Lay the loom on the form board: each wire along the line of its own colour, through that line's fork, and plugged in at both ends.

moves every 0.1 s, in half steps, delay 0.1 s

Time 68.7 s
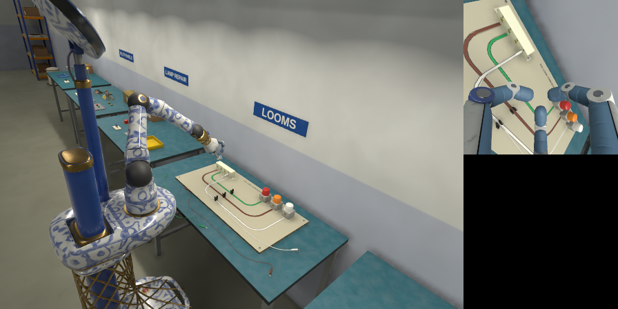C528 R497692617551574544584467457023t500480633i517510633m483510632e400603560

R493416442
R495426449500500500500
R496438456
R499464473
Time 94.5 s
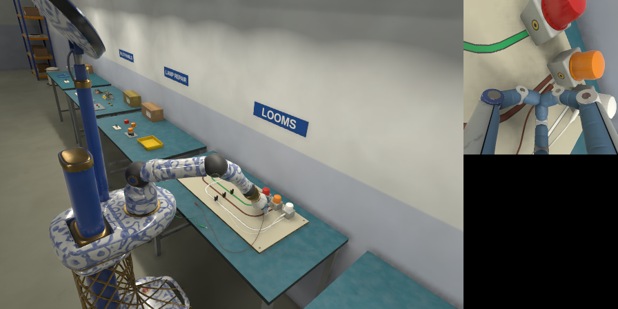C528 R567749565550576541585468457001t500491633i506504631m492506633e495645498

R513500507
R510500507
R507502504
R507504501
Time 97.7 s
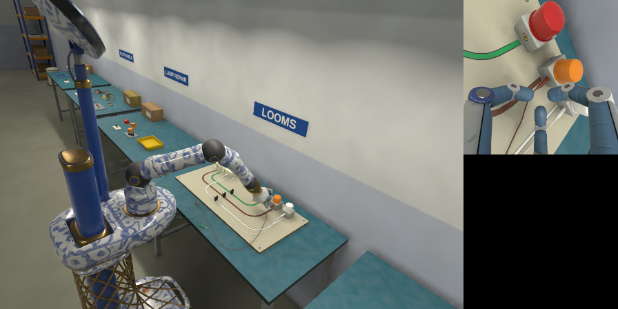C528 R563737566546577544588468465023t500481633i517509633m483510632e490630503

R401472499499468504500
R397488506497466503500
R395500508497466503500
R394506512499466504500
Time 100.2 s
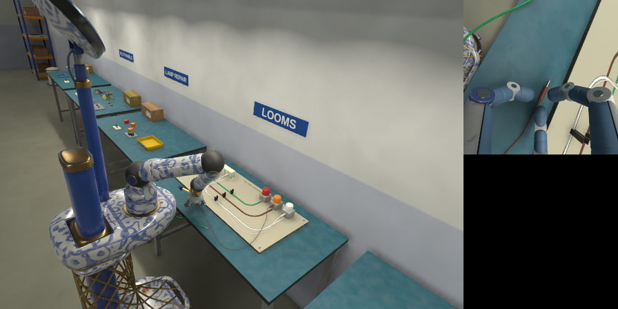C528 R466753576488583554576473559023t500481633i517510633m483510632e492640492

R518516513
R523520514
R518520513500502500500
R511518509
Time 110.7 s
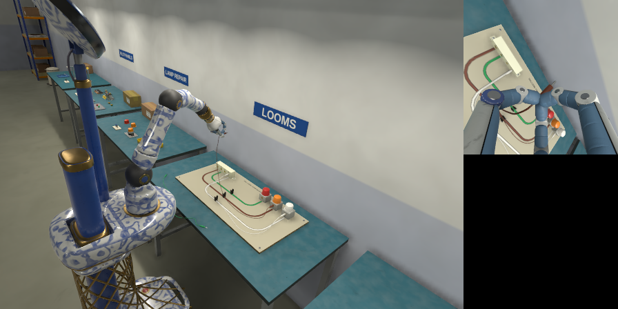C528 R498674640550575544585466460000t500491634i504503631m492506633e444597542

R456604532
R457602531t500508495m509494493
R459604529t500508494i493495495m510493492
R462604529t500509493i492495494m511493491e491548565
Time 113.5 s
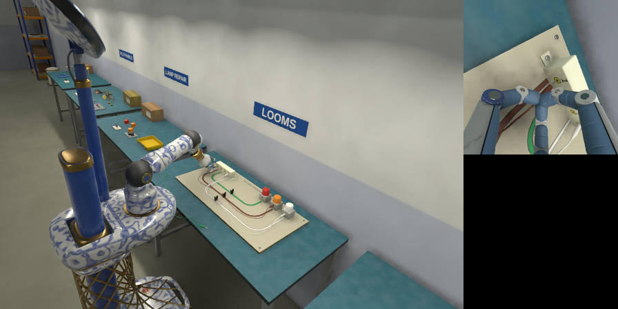C528 R486749671550575544585467460000t500491634i504503631m492506633e460656577

R507504499
R507504499
R507504501
R507504501
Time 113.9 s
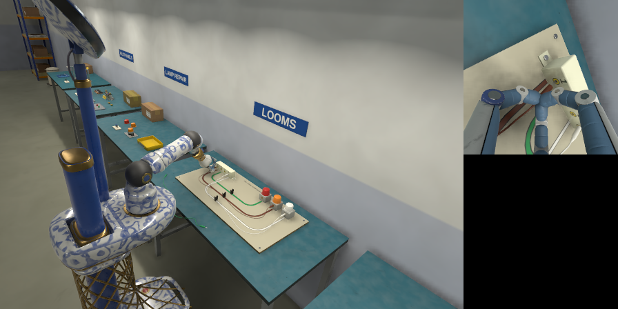C528 R487750671550575544585467459000t500491634i504503631m492506633e461657576

R506502503
R506500506
R506498509t500508494i493495495m510493492
R508496511t500509493i492495494m511493491
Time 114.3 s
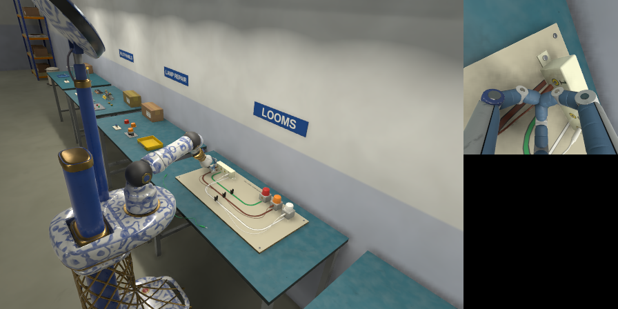C528 R488750671550575544585467460000t500491634i504503631m491506633e460658577

R511496511t500510493i491494493m512492490
R513498513
R514498511501500499500
R518498513
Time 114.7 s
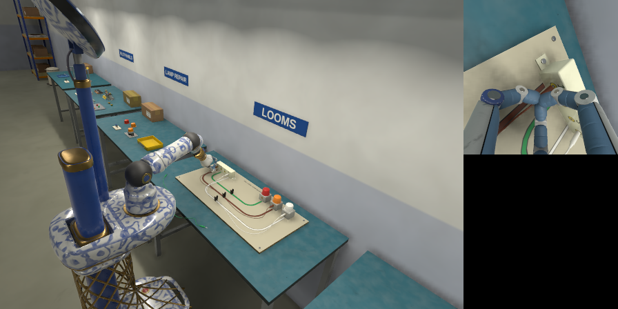C528 R488750673550575544585467460000t500491634i504503631m490505633e460659577

R520500514
R524500516
hold
hold
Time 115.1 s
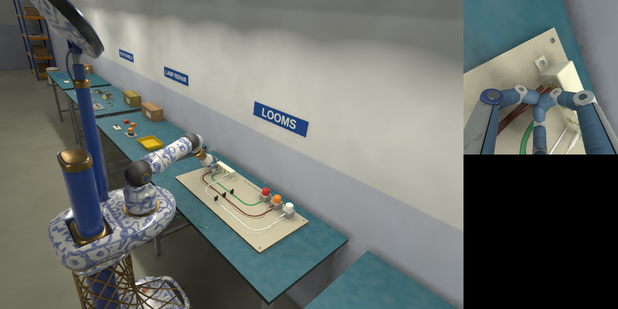C528 R489750673550575544585467460001t500490634i502502630m488504632e460660577

Ri494496495
hold
hold
hold
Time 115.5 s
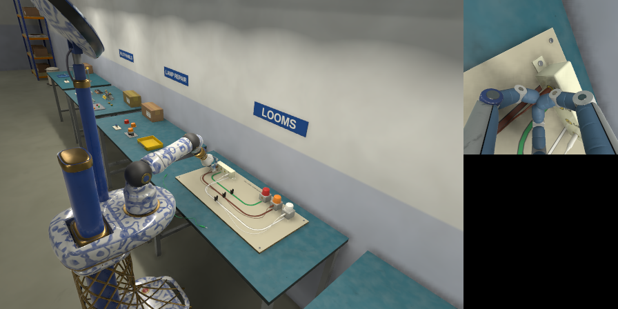C528 R490749674550575544585467460001t500489635i501502629m488503632e460660577

hold
R520502511
R524500513t500516488i490493491m520492487
R525500514t500518486i488492488m523491484
R525502514
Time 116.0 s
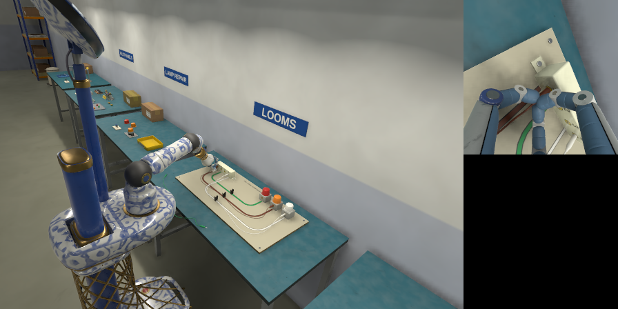C528 R490749674549575544586467460001t500489635i501501629m487503631e460660577

hold
R524502516
hold
hold
R511500503t500514490i491494492m519493490
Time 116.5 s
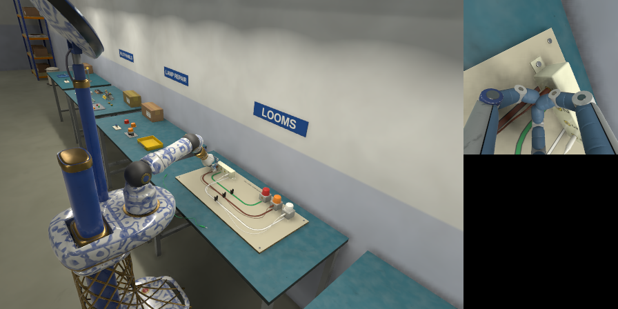C528 R490749674549575544586467460001t500489634i500501628m487503631e460661577

R501500496t500505497i497498497m507497497
R499502493t500499500i500500499m500499500
R497500494t500500499i499500499
R496492493t500498500i502501500m498501500
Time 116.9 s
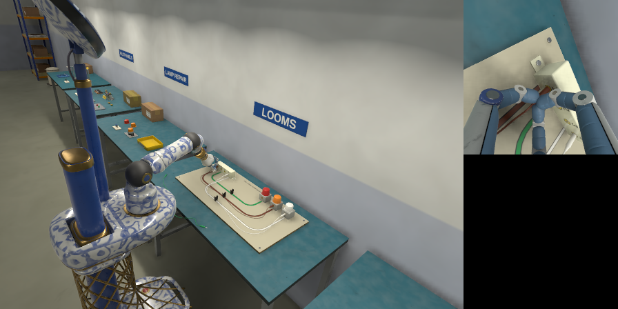C528 R490749673550574545585467460001t500489635i501502629m488503632e460659577

R492480491t500498499i504502500m498503500
R485462487500498500500t500495499i509505501m495505500
R476448484499496501500t500493499i512507503m493507501
R454440476497488503500t500494499i511506503m496505501e513434473
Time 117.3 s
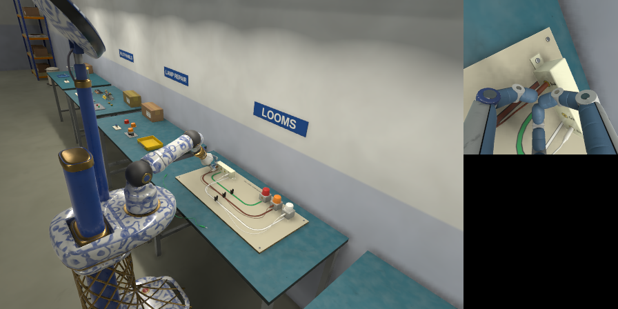C528 R489745672550574545585467460008t500486634i505504629m485505632e461654576

R431442467496480504500t500497499m499503501
R411456464496478504500i504501501m502501500
R401476465496478504500
R393494468496476504500i501500500
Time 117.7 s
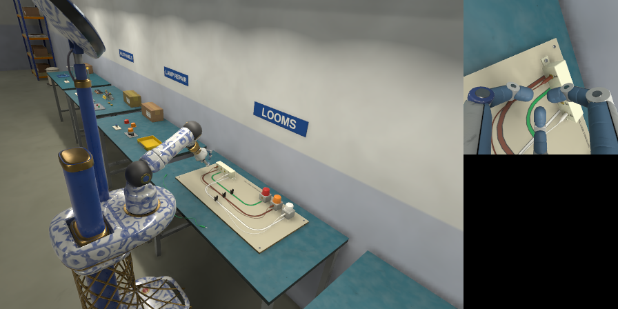C528 R475734666543576549590468471023t500480633i515509632m482510633e462639570

R393504468493476504500
R394510470493476504500
R393514471494476503500
R393518471496476504500
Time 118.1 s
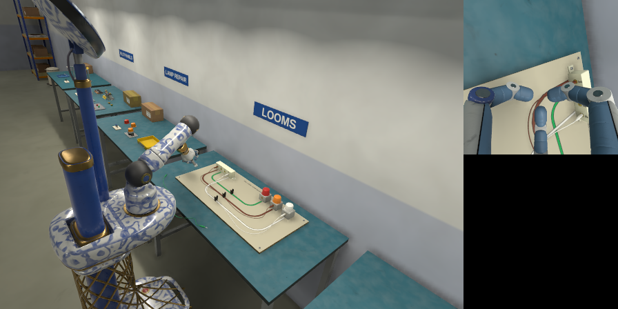C528 R450735659531579553595469490023t500480633i516509632m483510632e458633570

R396518471494476503500
R396522471494476503500e484512515
R397526472494478503500e498532516
R400534472494478503500e510554518
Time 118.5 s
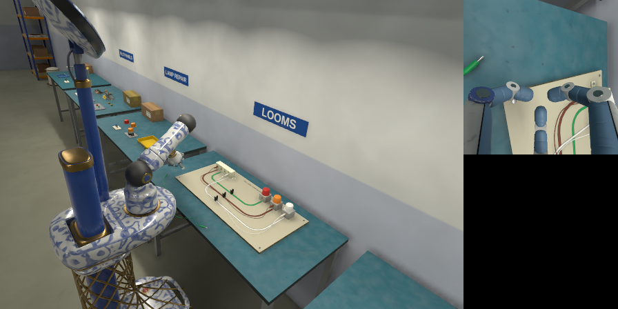C528 R430738653522581555595470505023t500480633i516509632m483510632e455633573

R405538475494476503500e504558521
R420544478494478503500e497556523
R434546481497482503500e501562518
R456538487499490501500e503556514
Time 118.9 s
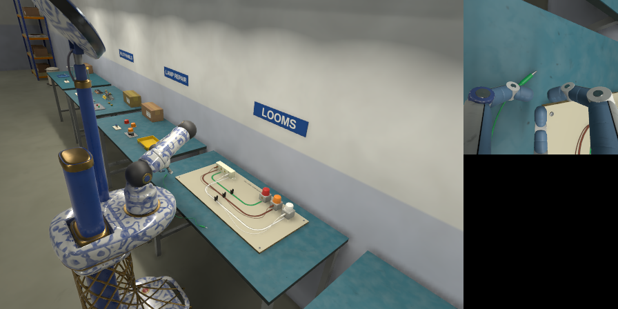C528 R409748648512583554593472523023t500480633i516509632m483510632e455648578

R475528491e507546507
R487514496e506528503
hold
hold
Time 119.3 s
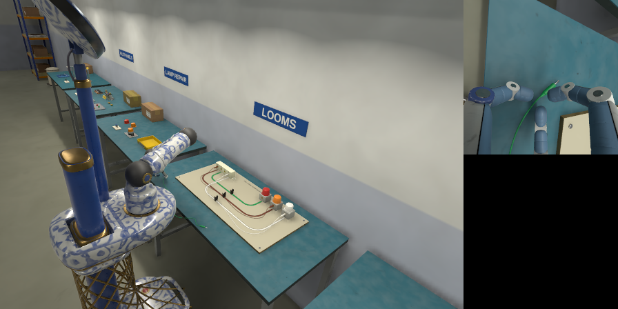C528 R404753646510584554593473526023t500480633i516509632m483510632e456654579

R500500500
R501502501
R510506510
R518510519500502500500
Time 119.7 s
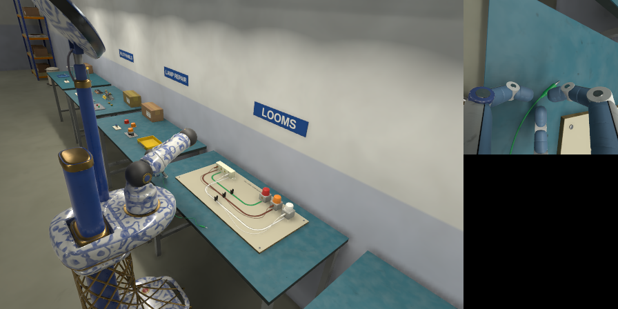C528 R404753646510584554593473526023t500480633i516509632m483510632e456654579

R521516521
R521518519500504500500
R514516511
R504512504t500503500i498499500m502499500
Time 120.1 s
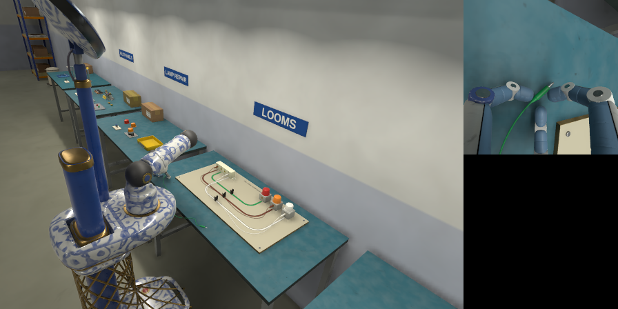C528 R409757651511584553593473524023t500480633i516509632m483510632e456657579

R500508500t500505500i496498500m504498500
R500506500t500505500m504498500
R500504500t500505500i496498500m504498500
R500504500t500504500i496498500m504498500
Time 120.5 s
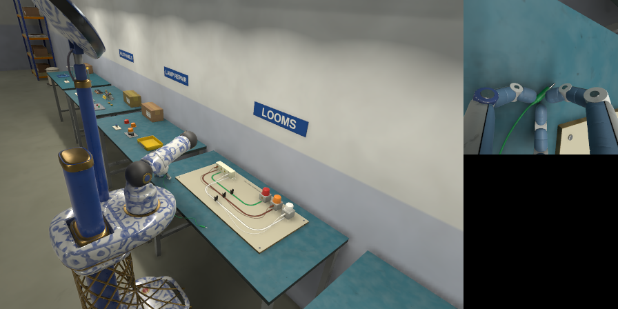C528 R409758651511584553593473524015t500485633i513508632m486508632e456658580

R500504500t500504500i496498500m504497500
Rt500504500i496498500m504497500
Rt500505500i496497500m504497500
Rt500505500i496497500m504497500
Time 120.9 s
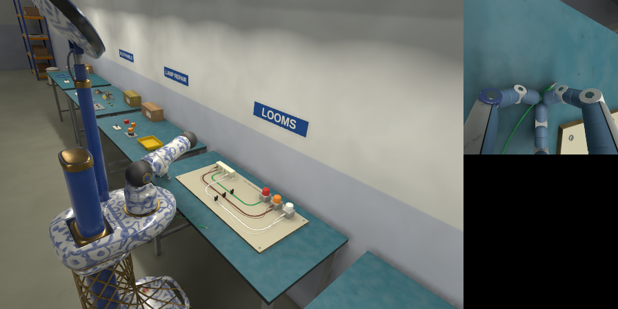C528 R409759651511584553593473524005t500490633i509505632m491506633e456659580

Rt500502498i498499498m502498497
Rt500503496i497498497m505496495
hold
R500496500i498499499
R500488500t500504497m505496495
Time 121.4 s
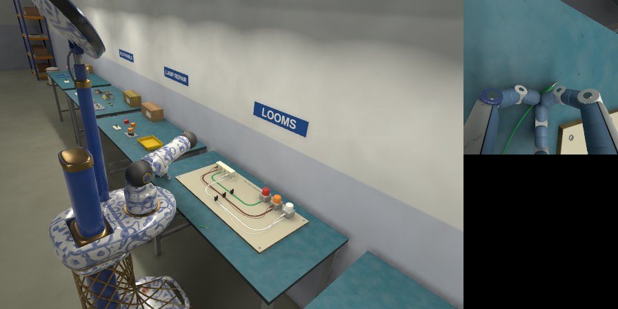C528 R409759651511584553593473523003t500490633i507504630m491506633e456659580

R500474500i498499500m506495495
R500466500t500505497i497498499m507494495
R500474500t500506496i496498498m507494494
hold
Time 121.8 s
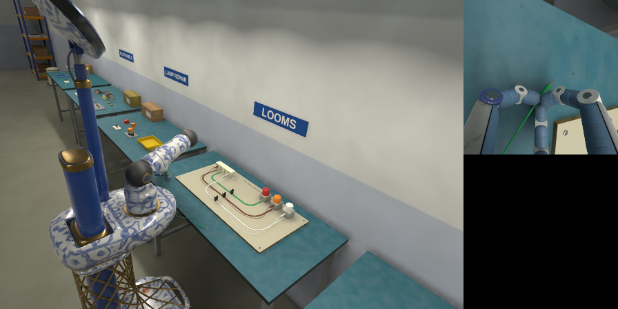C528 R409754651511584554593473523002t500490632i506504631m492506632e456655579

R500498500
hold
R503498500
R516488502501504499500
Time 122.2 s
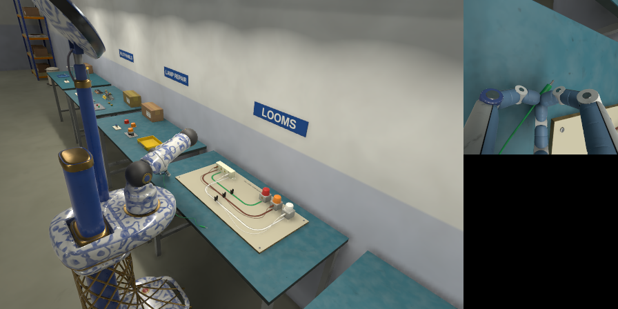C528 R409753651511584553593473524002t500490633i506504631m492506633e457654579

R533474502504510499500
R558458505507516499500
R581450508509522497500i497498499
R593454506510526496500
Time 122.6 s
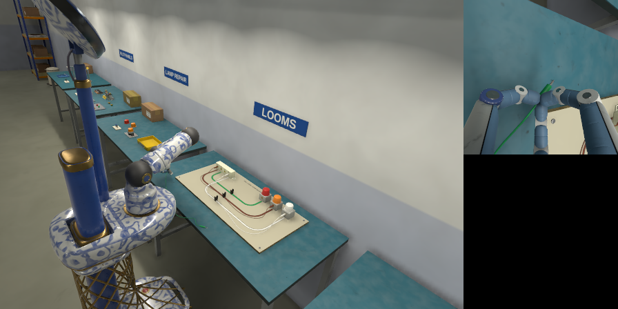C528 R417747652516582555595471515002t500490633i506504631m492506633e461649574

R600464505510526496500e550504462
R605476504510526496500i497499499m507493493e554520461
R607488504510526496500t500507495m508493492e554536461
R606498505510526493500t500506496i494497496m508495494e543532466
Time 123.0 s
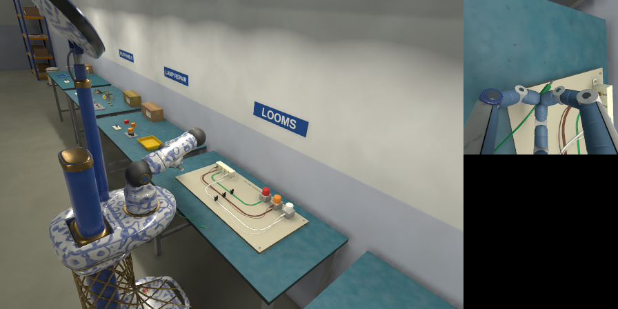C528 R439740652529577557595469495002t500490633i506504631m491505633e472651566

R605504504510526493500t500507496e540538466
R606510502510526493500e534548472
R605516504510526493500i494497496
R606522508509526492500t500507495i493496495m509493493
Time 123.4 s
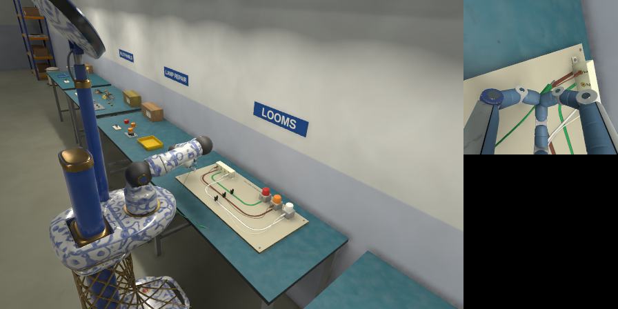C528 R462741653542572555591466475001t500491633i505504631m492506633e479659560

R599524512509524492500t500508494i492495494m511493491
R588524518507522493500
R569526519506516494500
R548522520503510494500
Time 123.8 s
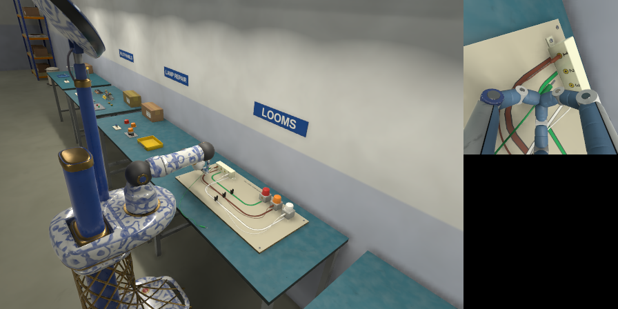C528 R482746656554567550583463459001t500491633i505504630m492506633e479665561

R528518517
R511508511
Rt500506496i495497497m508494494
hold
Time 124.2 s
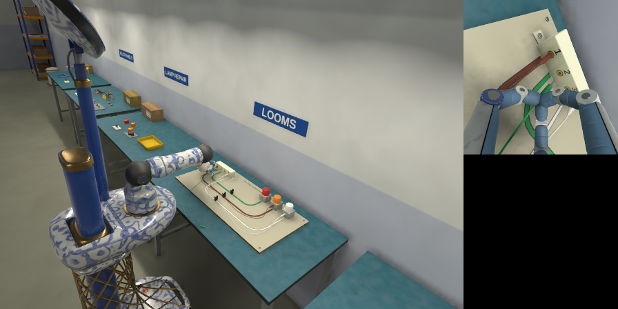C528 R487749659557566549581462456001t500491633i505503630m492506633e478668562

R500500500
hold
R507500504500500503500
R514502511
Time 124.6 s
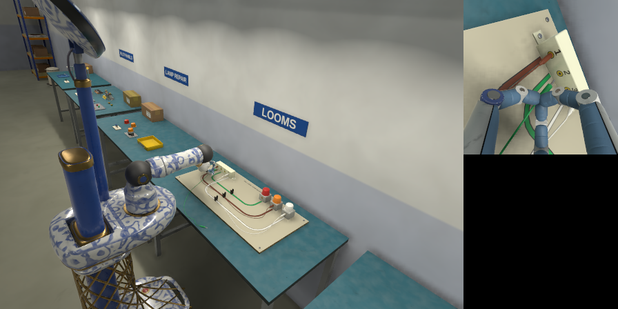C528 R487749659557566549581462456001t500491633i505503631m492506633e478668562

R518502513499500504500
R517502514
R514500511
R510500507500502500500
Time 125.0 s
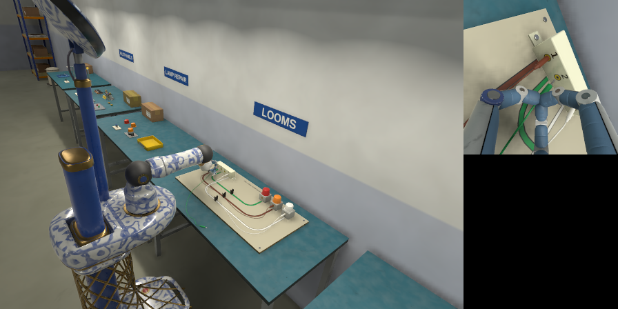C528 R491749662556567549582464456001t500491633i505503631m492506633e477668563

R507500504
R507502501500500500500
R507504501
R507504501
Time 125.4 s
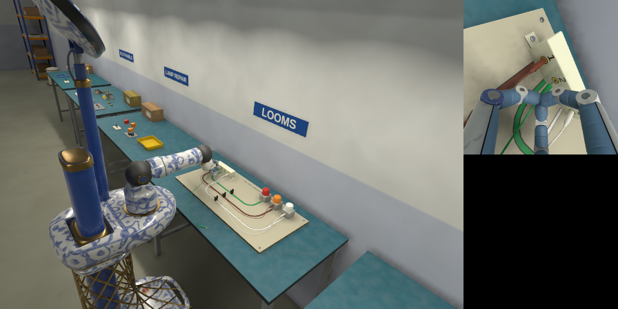C528 R492750662556568548582464456001t500491633i505503631m492506633e477669563

R506504500
R506504500
R506502503
R506500506
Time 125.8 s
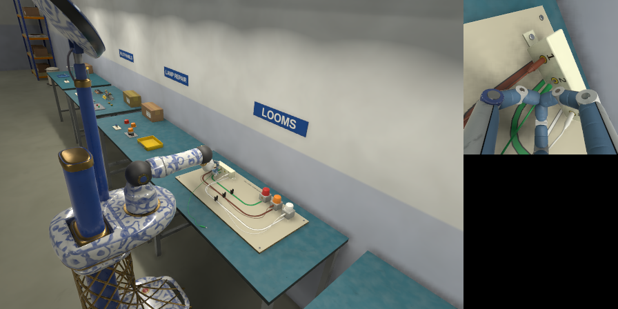C528 R494751663556567548582464456001t500491633i505503631m492506633e477670563

R506498509
R508496511t500507495i494496496m509494493
R511498511t500508495i493495495m511493492
R515498510t500509494i492495494m512493491
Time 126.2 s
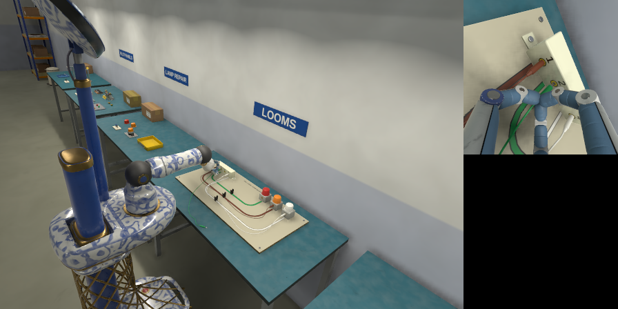C528 R494750664556568548582464456001t500491633i505503631m491505633e476670564

R514500509
R517500511
R520500514t500510493
R521500516
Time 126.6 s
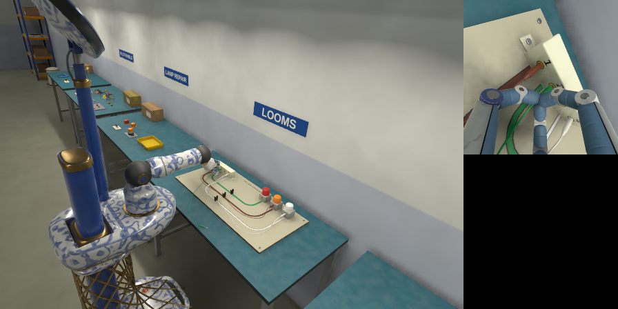C528 R495750665555568548582464456001t500490633i504502630m490504632e475670565

R523500514t500508495i495497497m511496494
Re499510501
Rt500510494i496497497m513495492
Rm514495492
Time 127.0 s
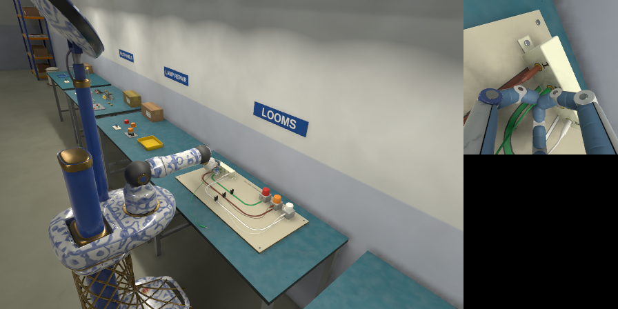C528 R496750666555568548582464456001t500489633i502502628m488504633e475671565

Rt500511493i495497497m515495491
R520500511m516494491
R524500516t500512493i494496496m516494490
R527500519t500512492m517494489
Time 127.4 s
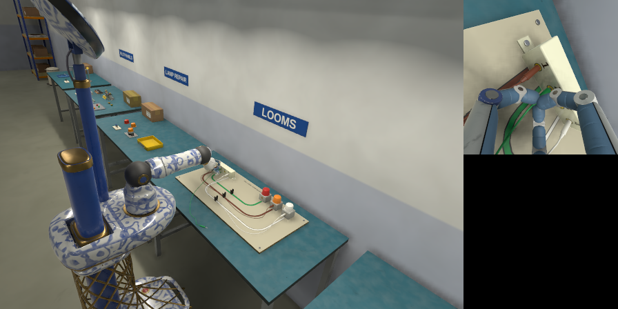C528 R496750666555568548582464456001t500489633i502502628m488504633e475671565

R530500519t500513492i494496495m518494489
Rt500514491i494496495m519494489
R525502517
R524502516i494496496m522494489
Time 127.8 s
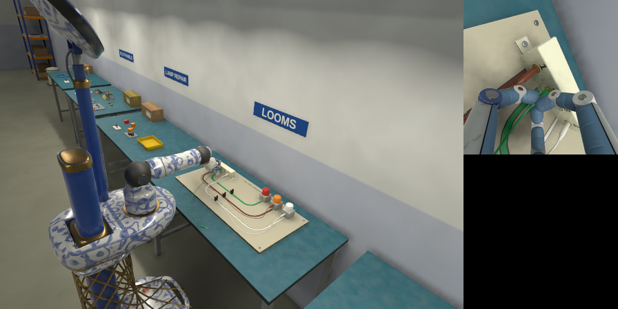C528 R497750666555568548583464457002t500489633i500501626m486502631e475671565

Rt500515490i494495496m522493488
R517502511
R508502506t500510493i498497499m518496492
R501502499t500502497i507503504m508501498
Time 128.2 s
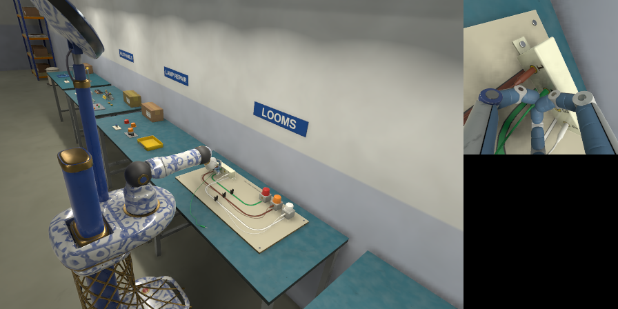C528 R497750667555568548582464456002t500489634i499501626m486502631e475671565

R500502497t500496499i513506506m500503501
R499502499t500494499i514506506m499504501
Rt500494500m498505501e493484507
R497502500m499505501e484468518
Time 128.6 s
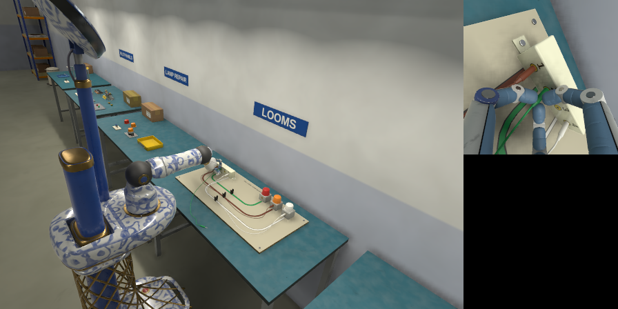C528 R497750666556567548582464456014t500484632i513507632m486506633e475670565

R499500499t500497500m500502500e477456522
Rt500496500i502502500m498501500e477458520
R499490496t500495501i503502500m497501500
R493478493t500495501
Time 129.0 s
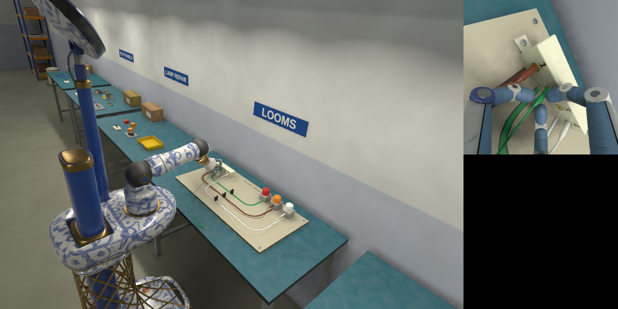C528 R497749666556567549582464456021t500480632i515509633m485509633e471662569

R487466487499502501500
R483452483497504503500
R485444473491512508500t500502500
R485442462487520515500t500503500
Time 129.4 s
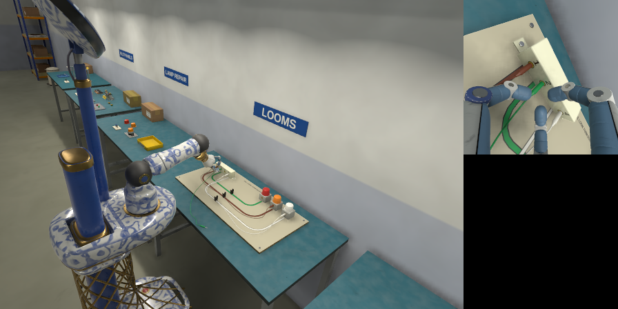C528 R494741662556570545581465454025t500478633i517510633m483510633e472653566

R488448448484524521500
R489456438484524524500
R493466433486524523500
R496472431486524523500e510458468
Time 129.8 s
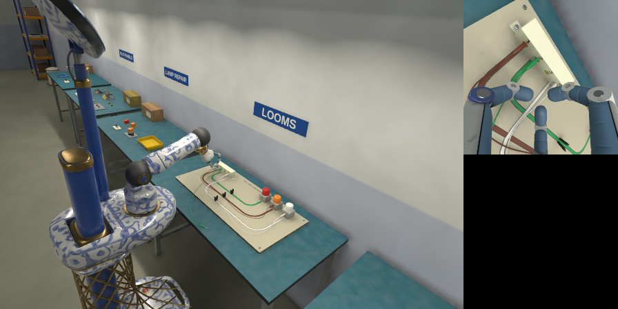C528 R491732649550581529578472444023t500480633i517510633m483510633e474643561

R499478428487524524500
R501484424489526525500
R502488425489526525500
R502492425489524525500
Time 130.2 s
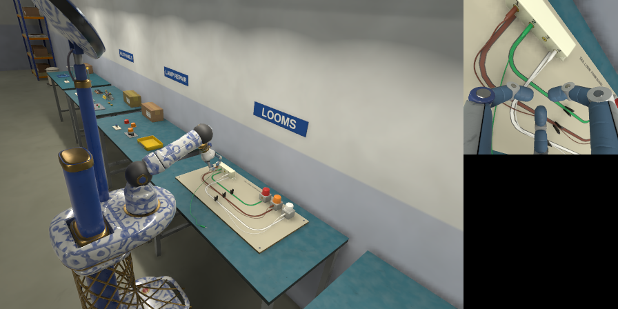C528 R491729636541590516572479434023t500480633i517510633m483510633e477638555

R502494425491524525500
R503494421494526525500e529490444
R499500414496530513500e520482446
R491512414497532500500e486448474
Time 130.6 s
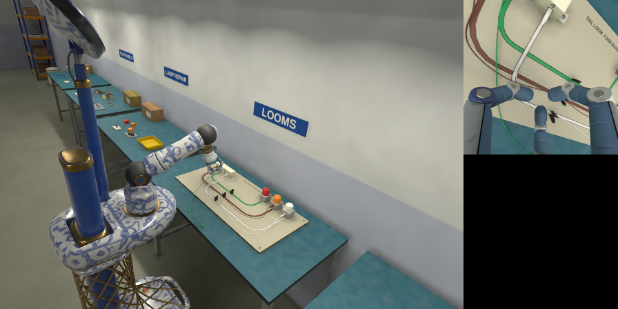C528 R491728620527596506562487423023t500480633i517510633m483510633e482634544

R485518428497528494500e418394528
R492508449497522494500e384388553
R499498462500518494500e389416550
R502500462499516496500e409448539
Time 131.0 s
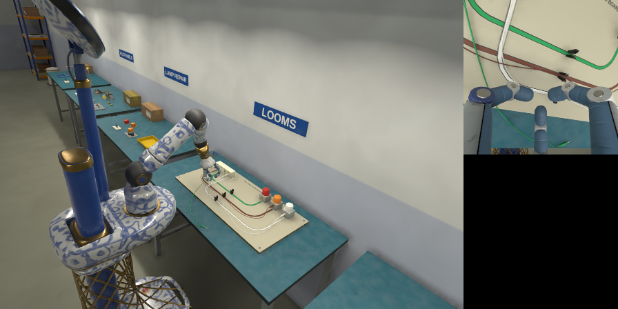C528 R489730606532595500547484413023t500480633i517510633m483510633e469617546

R499504459499516496500e415462539
R493508445499522493500e398468547
R492510424497532489500e381476556
R492510409496538487500e381490556
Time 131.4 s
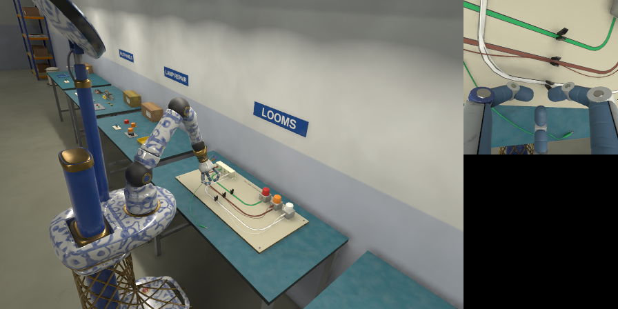C528 R488732594536593494530483406023t500480633i517510633m483510633e443606558

R492510407494538489500e398504547
R492512404493538487500e412514545
R491514405493538487500e428522540
R491516405492538489500e439530541
